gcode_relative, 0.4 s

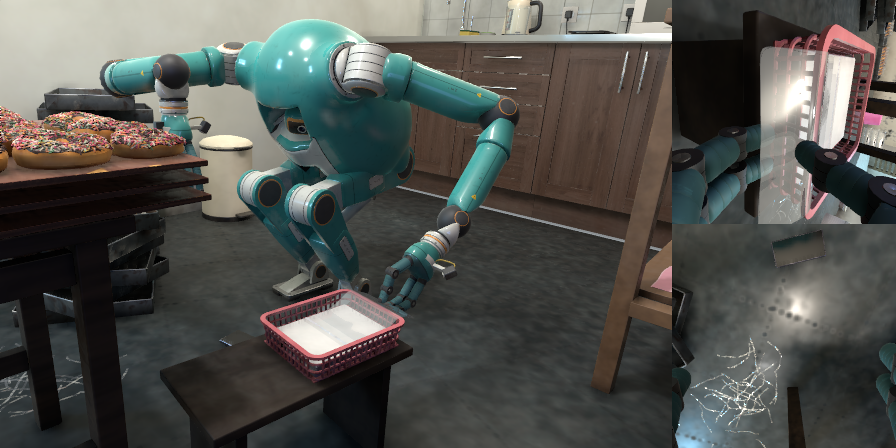R 507 15 464, 0 0 -100, 0 100 0, 126, tips 0 -75 146, 12 74 147, -12 74 147. L 321 485 282, 82 -8 -57, 57 -6 82, 14, tips 0 16 145, 12 -15 147, -12 -15 147. Camera 1041 1015 722, -69 -65 -30, -70 72 4

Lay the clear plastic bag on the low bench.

T2 G91 G1 X-3.7 Y0.1 Z3.2 A0.0 B0.0 C0.0 S14.6
